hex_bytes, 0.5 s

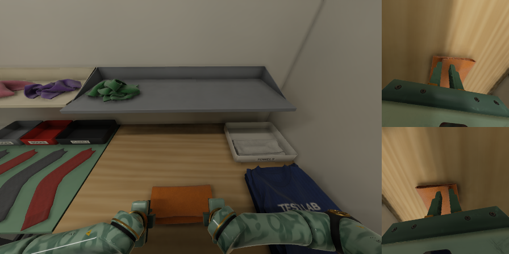R 83 567 160, -2 91 41, 3 41 -91, 18. L -160 566 153, -1 91 41, -4 -41 91, 18. Base. Head 0 40. Camera 610, 0 64 77, 100 0 0

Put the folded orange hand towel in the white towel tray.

7FC86B6FC6638017FCD568017906FE99A7ED7FCD5B800800800800800
